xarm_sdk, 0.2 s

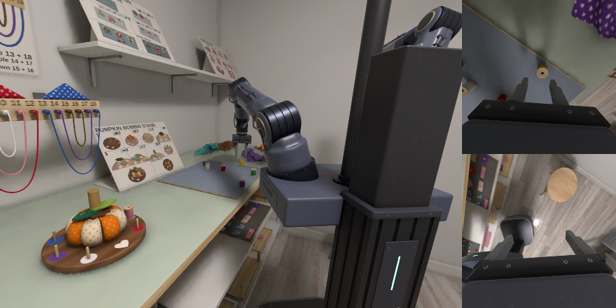R 408 -368 371, 0 0 -100, 0 -100 0, 110. L 648 214 83, -1 0 -100, -4 -100 0, 44. Base. Camera -573 421 378, 97 -12 -23, -11 -99 3
right.set_servo_cartesian([408.3, -368.4, 371.3, 180.0, 0.1, 0.0])
right.set_gripper_position(850)
left.set_servo_cartesian([648.1, 214.0, 82.9, -179.9, 0.5, -2.4])
left.set_gripper_position(341)
base.move(0.0, 0.0, 0.0)

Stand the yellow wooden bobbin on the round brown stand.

right.set_servo_cartesian([408.0, -368.4, 371.4, 180.0, 0.1, 0.0])
left.set_servo_cartesian([658.1, 206.3, 81.8, -179.9, -0.1, -1.8])
base.move(0.0, 0.1, 0.0)
